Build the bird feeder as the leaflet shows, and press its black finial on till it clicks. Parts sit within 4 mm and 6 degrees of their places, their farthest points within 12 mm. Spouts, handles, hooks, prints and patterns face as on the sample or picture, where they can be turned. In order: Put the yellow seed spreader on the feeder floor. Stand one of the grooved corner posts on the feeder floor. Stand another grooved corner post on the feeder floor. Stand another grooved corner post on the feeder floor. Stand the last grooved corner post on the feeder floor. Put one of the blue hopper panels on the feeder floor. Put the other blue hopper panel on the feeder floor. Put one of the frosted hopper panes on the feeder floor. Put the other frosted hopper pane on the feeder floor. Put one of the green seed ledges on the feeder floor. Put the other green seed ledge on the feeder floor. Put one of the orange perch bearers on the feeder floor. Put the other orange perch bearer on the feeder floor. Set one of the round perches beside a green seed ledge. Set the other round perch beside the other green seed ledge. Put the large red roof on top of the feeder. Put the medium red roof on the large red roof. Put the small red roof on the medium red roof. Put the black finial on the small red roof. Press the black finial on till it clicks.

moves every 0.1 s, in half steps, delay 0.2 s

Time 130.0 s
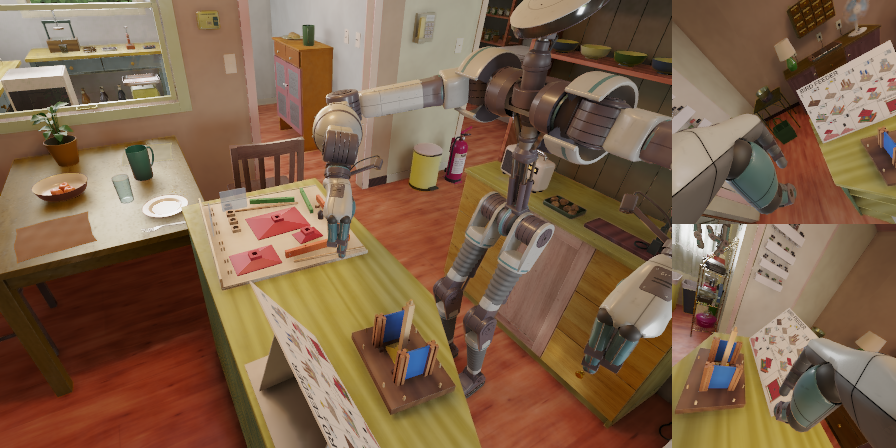C535 R500646443504598483473484405002t521542653i524574655m508554593e510605590 L602616337499600500577500563015t521467653i523417655m508446593e731581389

R416518572498526496500e505504564
R418516571498526496500e506500562
R418514571498526493500e508502556
R419518572498526493500e508506553
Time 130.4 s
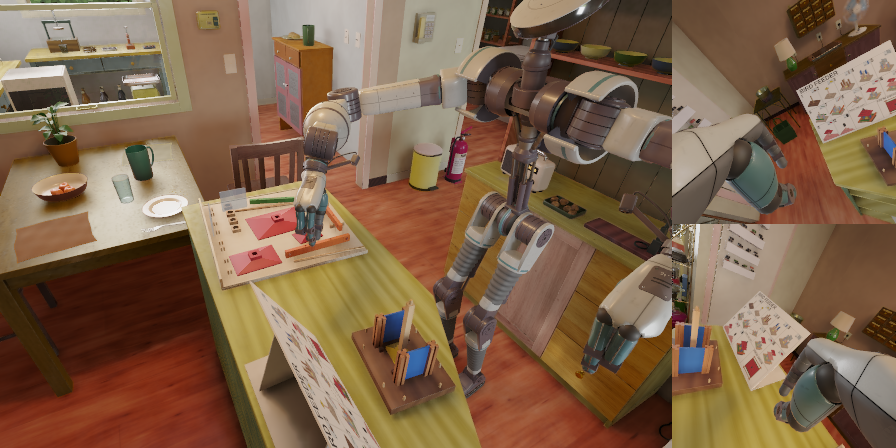C535 R484649457505598481456485411002t521542653i524574655m508554593e511606605 L602616338500600500577500563015t521467653i523417655m508446593e731581389

R418518574498526496500e510504550
R418516571498526496500e509502544
R416510570498526496500e510500540
R419520572499524494500e510504537
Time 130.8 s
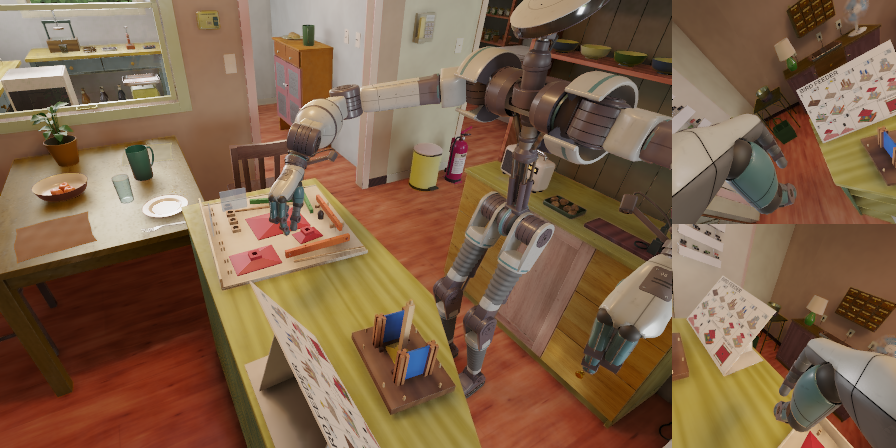C535 R466653473505597478439485422002t521542653i524574655m508554593e514607616 L602616338500600500577500563015t521467653i523417655m508446593e731581389

R419518572496526495500e509502534
R418514571496526495500e507500530
R416516572498526496500e507500525
R419518572499526494500
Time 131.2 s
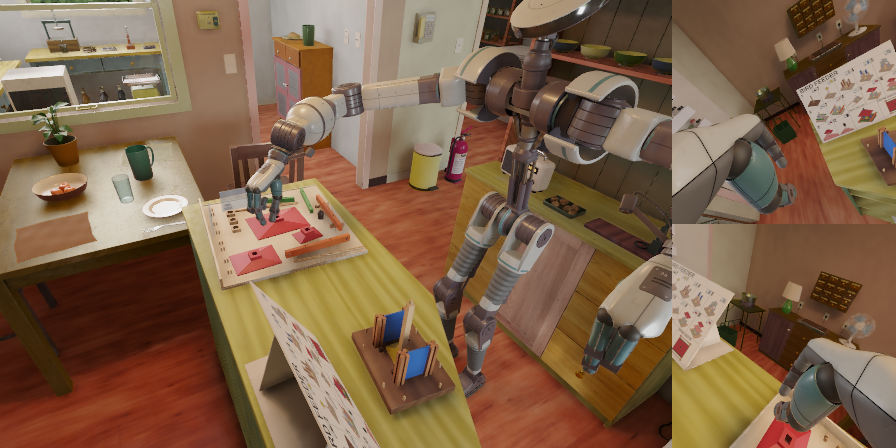C535 R446656490505596474423487437002t521542653i524574655m508554593e516607623 L602616338500600500577500563015t521467653i523417655m508446593e731581389

R418514571498526496500
R419516572498526496500
R419518572498526496500
R418516571498526496500e500496503
